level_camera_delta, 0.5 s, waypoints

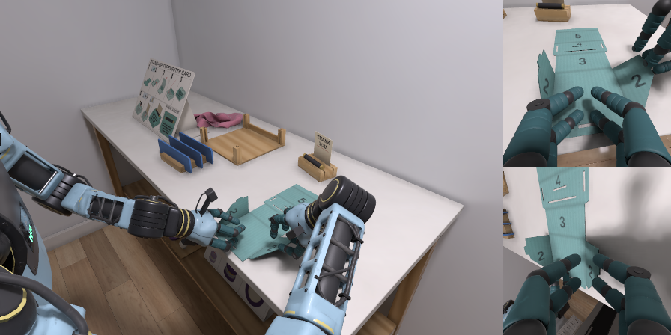R 67 474 479, -38 80 46, 51 60 -62, 15, tips 19 -16 132, 19 15 131, -19 14 130, -19 -16 131. L -51 499 527, 70 57 43, 52 0 -85, 9, tips 19 12 131, 19 -12 131, -19 -12 131, -19 12 131. Base. Camera 528, -1 52 86, 100 2 0

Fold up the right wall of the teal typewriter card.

R506524493500500501520t500490500i500511500m500511501r500491500 L500506501499500501501t500500500i500499501m500499501r500503501 B500500500
